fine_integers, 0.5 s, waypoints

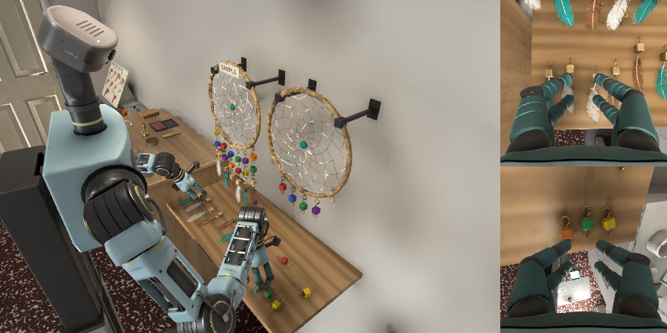R 377 -185 74, -4 -21 -98, 10 -97 21, 34, tips 18 -25 131, 19 25 131, -19 25 131, -19 -25 131. L 348 286 98, 53 10 -84, 15 -99 -2, 29, tips 19 23 131, 19 -23 131, -19 -22 131, -19 22 131. Base. Camera 100 -715 874, 37 76 -54, 90 -44 -1
37661,-18481,7381,29261,1461,-744,3383,1827,-2472,13059,1857,2530,13056,-1857,2480,13102,-1857,-2513,13129,34788,28595,9842,-29519,-2201,-8613,2882,1857,2252,13116,1857,-2251,13127,-1857,-2249,13128,-1857,2226,13126,0,0,0

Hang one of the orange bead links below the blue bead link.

37790,-18017,3575,29202,2079,-844,3398,1824,-2537,13058,1857,2553,13051,-1857,2459,13116,-1857,-2490,13110,34821,28606,9830,-29507,-2194,-8613,2923,1857,2249,13177,1857,-2288,13135,-1857,-2286,13136,-1857,2264,13134,6,-9,-1
